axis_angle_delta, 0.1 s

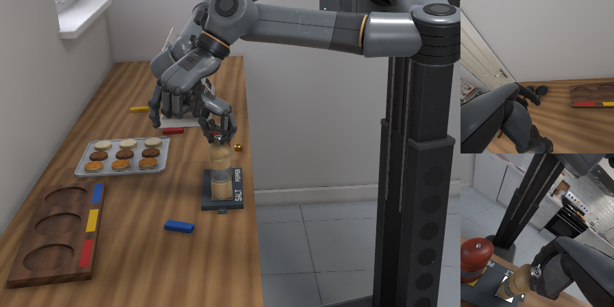R 460 20 1033, 0 0 -100, -92 38 0, 16, tips 15 30 123, 25 64 125, 6 61 123, -13 40 64. L 601 338 1221, 7 -19 -98, -91 -42 2, 46, tips 17 -4 124, 27 -88 125, 6 -44 75, -13 -40 66. Base. Camera 751 1391 1610, -21 -89 -41, -97 25 -6

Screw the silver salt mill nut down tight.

right position: -0.1 -0.1 0.0; rotation: 0.00 0.00 -1.00 25.3; gripper: 0.1; thumb: 0.5 3.0 -1.2; index: -0.2 -1.9 -0.7; middle: 0.0 -1.2 -0.6; ring: 0.0 0.0 -0.2
left position: -0.1 -0.1 0.1; rotation: 0.91 -0.40 0.09 0.1; gripper: 4.6; thumb: 0.0 0.0 0.0; index: 0.0 0.0 0.0; middle: 0.0 0.0 0.0; ring: 0.0 0.0 0.0
base: 0.0 0.0 0.0
